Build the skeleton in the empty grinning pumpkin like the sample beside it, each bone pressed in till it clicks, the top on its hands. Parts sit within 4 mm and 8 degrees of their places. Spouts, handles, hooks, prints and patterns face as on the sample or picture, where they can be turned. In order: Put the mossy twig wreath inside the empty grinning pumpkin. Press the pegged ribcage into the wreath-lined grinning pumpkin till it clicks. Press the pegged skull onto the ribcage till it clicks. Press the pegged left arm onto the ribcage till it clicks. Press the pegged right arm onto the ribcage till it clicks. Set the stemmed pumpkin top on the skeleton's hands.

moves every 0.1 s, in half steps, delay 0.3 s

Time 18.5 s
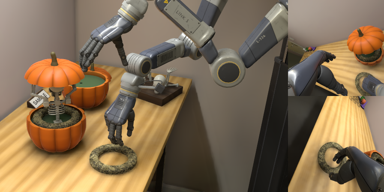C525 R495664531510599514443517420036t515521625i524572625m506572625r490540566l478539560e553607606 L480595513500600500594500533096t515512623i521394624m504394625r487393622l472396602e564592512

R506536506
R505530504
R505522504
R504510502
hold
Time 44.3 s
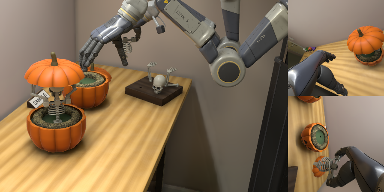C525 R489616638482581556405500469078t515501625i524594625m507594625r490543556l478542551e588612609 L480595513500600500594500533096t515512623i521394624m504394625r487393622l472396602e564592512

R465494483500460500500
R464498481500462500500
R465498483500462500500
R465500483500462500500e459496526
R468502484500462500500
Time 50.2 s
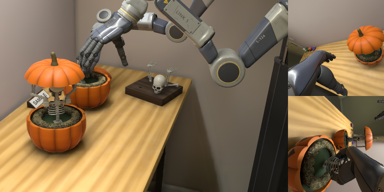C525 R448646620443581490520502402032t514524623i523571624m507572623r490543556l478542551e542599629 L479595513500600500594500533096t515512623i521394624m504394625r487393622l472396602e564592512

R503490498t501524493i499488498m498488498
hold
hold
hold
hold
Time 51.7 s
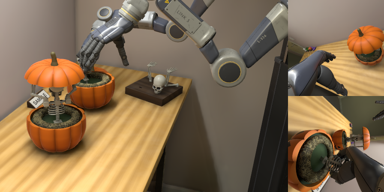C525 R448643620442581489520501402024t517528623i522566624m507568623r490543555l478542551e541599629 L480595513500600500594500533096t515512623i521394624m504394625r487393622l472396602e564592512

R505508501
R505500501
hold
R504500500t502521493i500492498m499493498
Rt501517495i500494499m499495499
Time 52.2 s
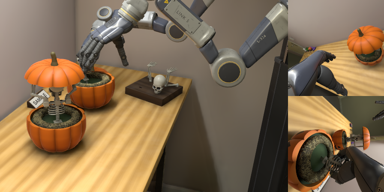C525 R448643620442581489520501402024t517528623i522566624m507568623r490543555l478542551e541599630 L480595513500600500594500533096t515512623i521394624m504394625r487393622l472396602e564592512

Rt502520494i500493499m499493499
hold
Ri500491498
R506500499503500501500t502522493
R508498498503500505500t502525492i500489497m499490498
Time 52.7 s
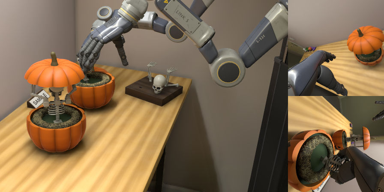C525 R448643620442581489520501402025t517528623i522567624m507568623r490543555l478542551e542599630 L480595513500600500594500533096t515512623i521394624m504394625r487393622l472396602e564592512

R510498497504500507500
R511498496505500509500
R515498494507500512500
R515498494508500514500
R515498494508500514500
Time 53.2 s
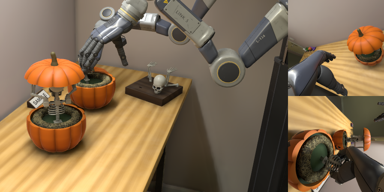C525 R450643619439578491519504402024t517528623i523566624m507568623r490543555l478542551e545601628 L479595513500600500594500533096t515512623i521394624m504394625r487393622l472396602e564592512

R518498495508500514500
R518500495506500515500
R515500494505500513500
hold
hold
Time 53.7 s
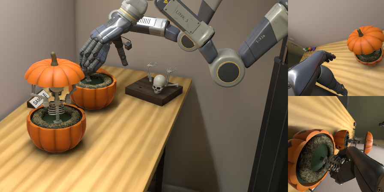C525 R453643618428569496518513403024t517528623i523566624m507568623r490543555l478542551e553606625 L479595513500600500594500533096t515512623i521394624m504394625r487393622l472396602e564592512

R503498498
hold
hold
R503502498
R503504498
R503506498
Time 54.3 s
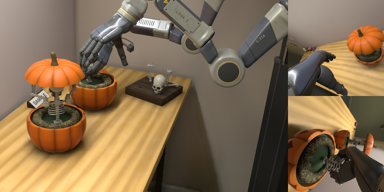C525 R454643618425566497517516403024t517528623i523566624m507568623r490543555l478542551e557608623 L479595513500600500594500533096t515512623i521394624m504394625r487393622l472396602e564592512

R502508499
R502508499
R502506499
R504506500t503524491i500491498
R503510498
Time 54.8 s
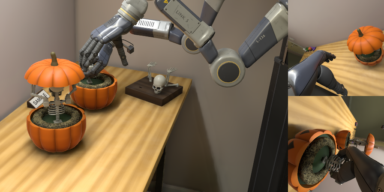C525 R454645618425566497517516403024t517528623i523566624m507568623r490543555l478542551e557608623 L479595513500600500594500533096t515512623i521394624m504394625r487393622l472396602e564592512

R502510499502500499500
R502514499
R500516500
R500518500
R500522500
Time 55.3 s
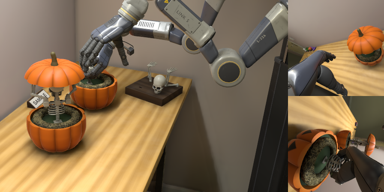C525 R454646618425566497517516403023t517528623i523566624m507568623r490543555l478542551e557608623 L480595513500600500594500533096t515512623i521394624m504394625r487393622l472396602e564592512

R500526500t501524492i499490498m499490497
R500530500
R498532501
R498532501
R497534499
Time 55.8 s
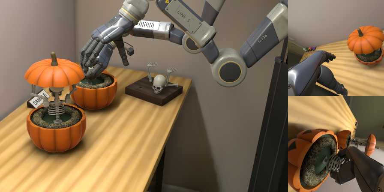C525 R454646618424565497517516403023t517528623i523565624m507567623r490543555l478542551e557607623 L480594513500600500594500533096t515512623i521394624m504394625r487393622l472396602e564592512

hold
R497504502500500500500
hold
hold
hold
hold
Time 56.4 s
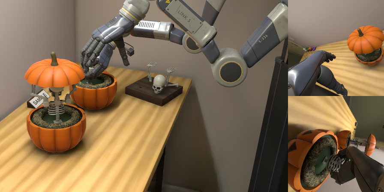C525 R454646618424565497517516403022t516528623i523565624m507566622r490543554l478542551e557608623 L480594513500600500594500533096t515512623i521394624m504394625r487393622l472396602e564592512

hold
hold
Rt501518494i499493498m499494499
R501504502t500506499i500498500m500498500r500500501
R503502501t500499500i500501500m500501500r500500501
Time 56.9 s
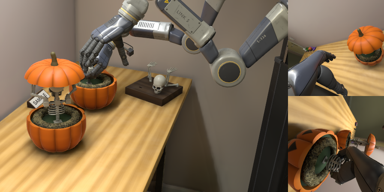C525 R453646618424565497517515403022t517528623i523564624m507566622r490543555l478542551e557608623 L480594513500600500594500533096t515512623i521394624m504394625r487393622l472396602e564592512

Rt500498500i500502500m500502500r500500501
R503500501t500497500i500503500m500502500r500501500
Rt500496500i500504500m500503500r499500500 L502500499
Rt499485501i501515501m499514502r500497503l500498503
R503498501t498474500i501522501m499525502r500497508l501497505
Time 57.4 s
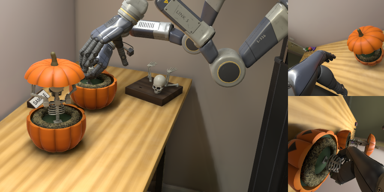C525 R453646618424565497517515403026t517526623i523566624m507568623r490543555l478542551e557608623 L480595513500600500594500533096t515512623i521394624m504394625r487393622l472396602e564592512

Rt497463498i500527501m499532501r500498511l500499503
R504498500t498464494i500525499m500525500r500499511l501499505
Rt499483497m500513500r500499509
R504502495t500498500r500501508l501499504
R504502495t500506502r499502507
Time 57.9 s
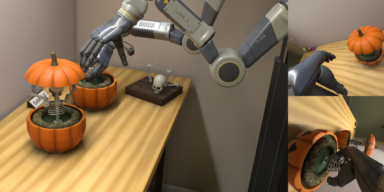C525 R454646618424565497517515403076t516501624i524590626m506593625r490540560l478540555e558608623 L480595513500600500594500533096t515512623i521394624m504394625r487393622l472396602e564592512

R504502495
Rt500502501l500500501
R507504496r500502502
hold
R507502496r500502501
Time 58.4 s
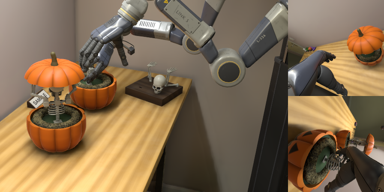C525 R454645619424565497517515403096t515487622i524606624m506606625r490540569l479539559e558608623 L480595513500600500594500533096t515512623i521394624m504394625r487393622l472396602e564592512

hold
R504500495r499500500
R507498496r500500499
R511496496
R512492498
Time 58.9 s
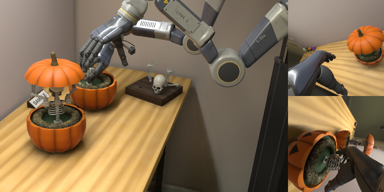C525 R455645619424565497517515403096t515487623i524606624m506606625r490541570l479539560e559608623 L479595513500600500594500533096t515512623i521394624m504394625r487393622l472396602e564592512

R513488499r500500499
R519484501r500500498
R522482501
R521480500
R522480499r500499499
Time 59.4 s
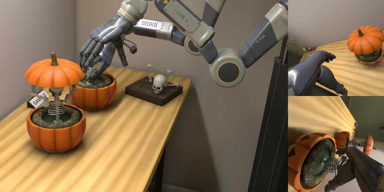C525 R457644618424565497517515403096t515487623i524606624m506606625r490541569l479539560e560609622 L479595513500600500594500533096t515512623i521394624m504394625r487393622l472396602e564592512

R522480499
R521482500
R513490499
hold
hold
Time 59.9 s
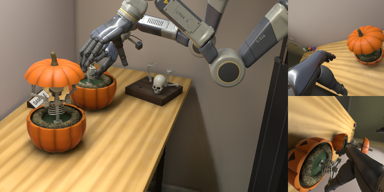C525 R462638618424565497517516403096t515487623i524606624m506606625r490540567l479539560e564610620 L479595513500600500594500533096t515512623i521394624m504394625r487393622l472396602e564592512

R517498502503502489500t500504501i500496501m500496500
R535498505505502481500t500512501i500488501m500488500
R552500510508504474500t500511501i500488501m500488500
R562500511510504469500t500513500i500489500m500488500
R566500511511504466500t500505501i500499500m500498500r500500499
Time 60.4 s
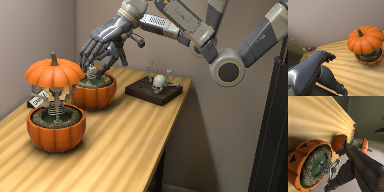C525 R464638619425566497517515403096t515487623i524606624m506606625r490540566l479539560e565610620 L479595513500600500594500533096t515512623i521394624m504394625r487393622l472396602e564592512

R565502513511506466500t500516501i500494501m500493500r500500497l500500498
R563502513511506466500t500504500i500499500m500498500r500500499l501500500
R559502510510504465500t501514499i500494500m500493499r500501499l500500499
R561502509510504465500t500495499i500501499m500499500r500500501l500500501
R564502512509506467500i500500499m500501500r500500501
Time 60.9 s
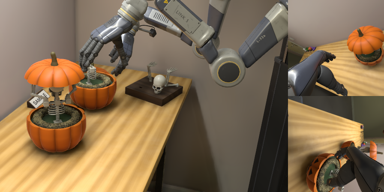C525 R482639623448585508518520404072t515505625i524592626m506592625r490540565l479539559e568611619 L479595513500600500594500533096t515512623i521394624m504394625r487393622l472396602e564592512

R564502512509506467500
R557500511509504467500t500496500m500501500e501498509
R543500507508504474500e506496531
R532502507506502483500e513494548
R529502506504502486500e516492553
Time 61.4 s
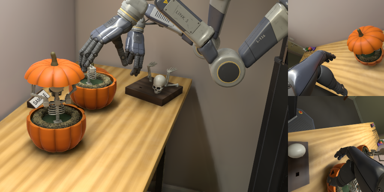C525 R500640626479596518520522405067t515506624i524588625m506589625r490540566l478539560e568611619 L479595513500600500594500533096t515512623i521394624m504394625r487393622l472396602e564592512

R530502504504502486500e514490549
R532502503504502484500e513488550
R542502506506502478500e514480565
R551506508507504473500e514474573
R547510510507504473500e510476557
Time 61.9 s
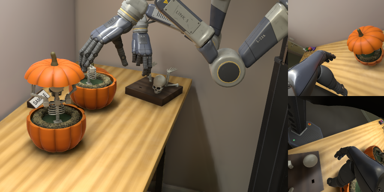C525 R510641629497597524522524405069t515505624i524588625m506589625r490540566l478539560e572609630 L479595513500600500594500533096t515512623i521394624m504394625r487393622l472396602e564592512

R535512510506502478500e504482535
R523518508e507494512
R515522505e511502498
hold
R504502500
